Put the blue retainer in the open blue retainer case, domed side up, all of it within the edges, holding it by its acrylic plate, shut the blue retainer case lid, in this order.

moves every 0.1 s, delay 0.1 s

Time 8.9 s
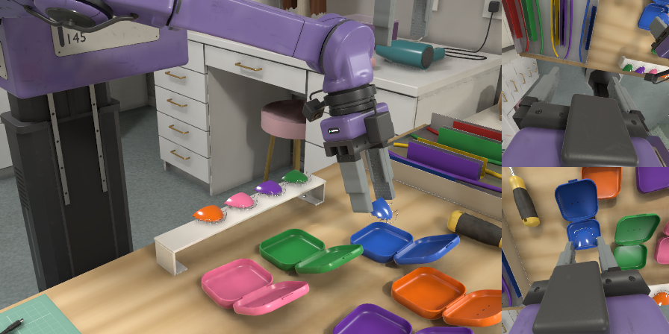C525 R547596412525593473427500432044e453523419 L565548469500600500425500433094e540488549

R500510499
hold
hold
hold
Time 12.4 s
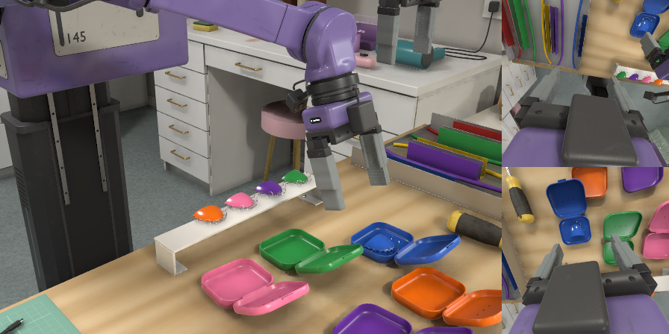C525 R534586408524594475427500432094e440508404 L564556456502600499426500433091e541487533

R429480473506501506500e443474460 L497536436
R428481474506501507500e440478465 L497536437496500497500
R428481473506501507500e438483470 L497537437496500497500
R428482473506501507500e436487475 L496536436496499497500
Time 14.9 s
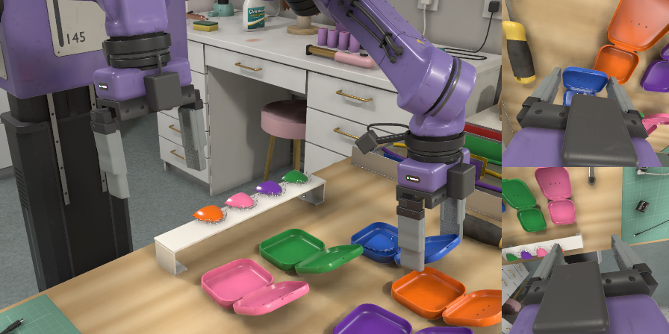C525 R477571388509599489425500434094e390496385 L562602396509599490427500432079e527525477

hold
L500499500499500499496
L500496500495500494500
L499493501489500488500e517461521
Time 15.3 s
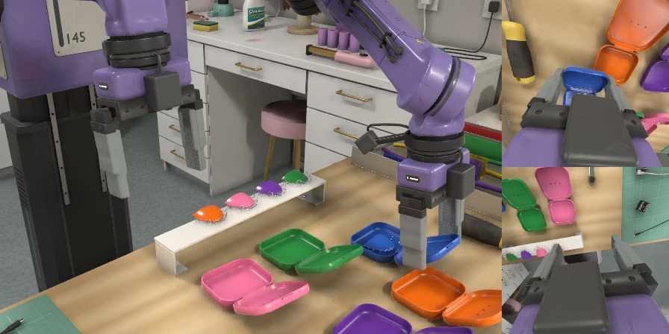C525 R477571388509599489425500434094e390496385 L562602396510599489427500432079e528523478

L498490503483500483500e515448525
L496489504479500480500e503444520
L494490505480500481500e486447506
L493493505481501483500e468452491
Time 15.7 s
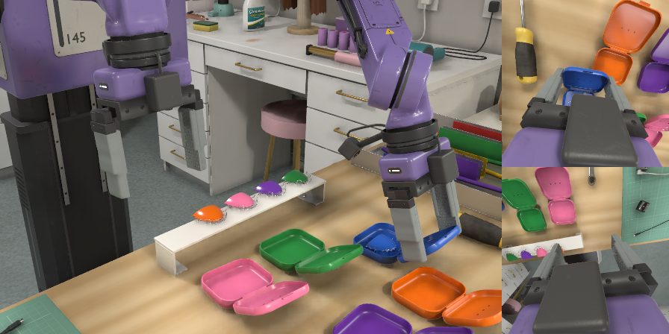C525 R477571388509599489425500434094e390496385 L562599396531590469428501431079e530504484

L494494505484501485500e453461479
L496495506486501487500e458474481
L496496507488500489500
L496497505489500490500
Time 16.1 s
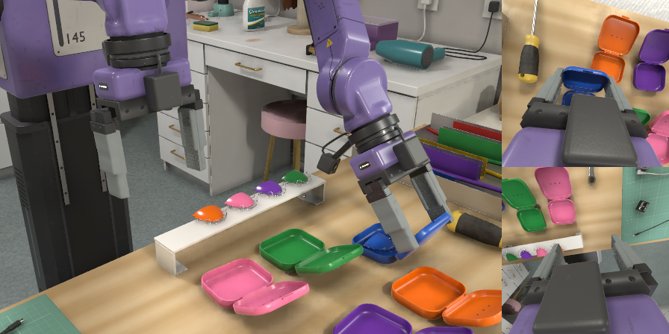C525 R476571388509599489425500434094e391496385 L560597398545575452427501432079e517494479

L497497502488500490500
L497497501489500491500
L497497500492500493500
L498498500495500496512
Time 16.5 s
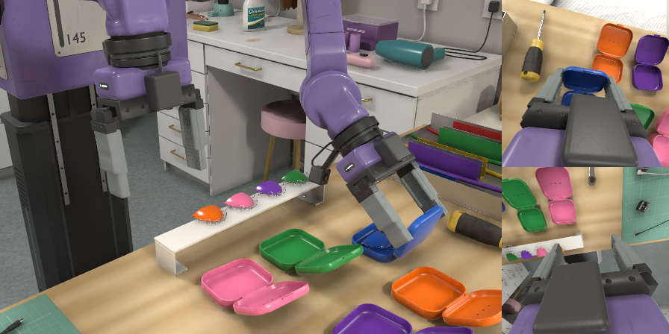C525 R477571388509599489425500434094e390496385 L559596400553563444427500431079e524496483

hold
L500500500
hold
hold
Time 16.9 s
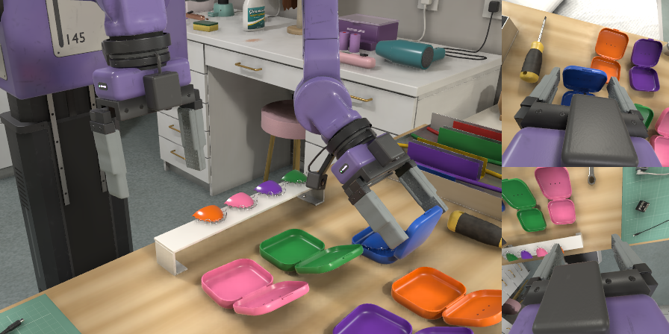C525 R476571388509599489425500434094e390496385 L559595400555560442427500431091e525497484

L500501500505500504500
L500503501511500510500
L500503501515500513500
L500500500513500512500
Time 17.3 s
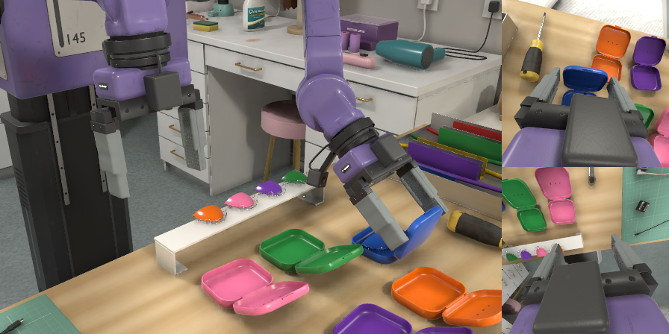C525 R477571388509599489425500434094e390496385 L559596400551568447427500431091e519494481

L499498498510500510500
L499498497508500509500
L499500499508500509500
L500502501510500510500
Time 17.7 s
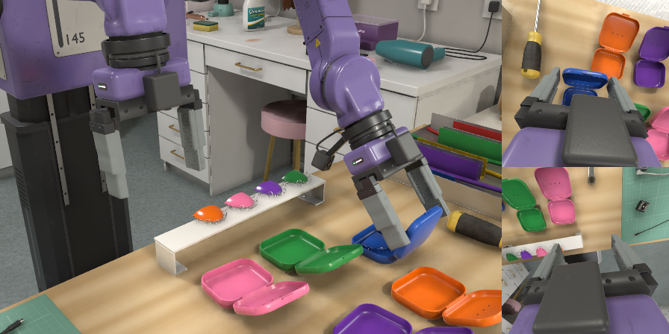C525 R476571388509599489425500434094e390496385 L558596399542580456427500431091e517493480

L501502501515500514500
L500502501520500519500
L499501502523500523500
L498500503523501524500
